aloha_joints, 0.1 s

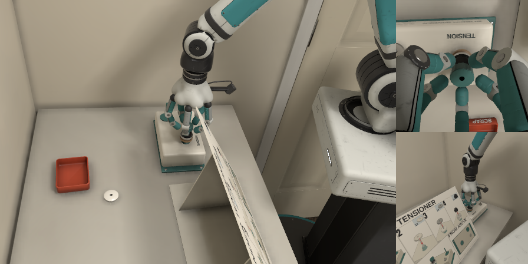R joints 1 20 121 1 38 -52, 500 -2 898, -1 0 -100, 64 77 0, 37, tips 0 -27 146, 25 -8 147, 15 21 146, -16 22 146, -25 -8 146. Torso joints 660. Base. Camera 485 765 1550, -1 -75 -66, -99 -9 12
[0.010, 0.357, 2.119, 0.009, 0.669, -0.900, 0.23, 0.000, -0.027, 0.146, 0.025, -0.008, 0.147, 0.015, 0.021, 0.146, -0.016, 0.022, 0.146, -0.025, -0.008, 0.146, 0.660, 0.000, 0.000, 0.000]

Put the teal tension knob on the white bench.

[0.009, 0.355, 2.118, 0.008, 0.673, -0.903, 0.18, 0.000, -0.022, 0.146, 0.021, -0.006, 0.147, 0.013, 0.019, 0.146, -0.013, 0.019, 0.146, -0.022, -0.007, 0.146, 0.660, 0.000, 0.000, 0.000]
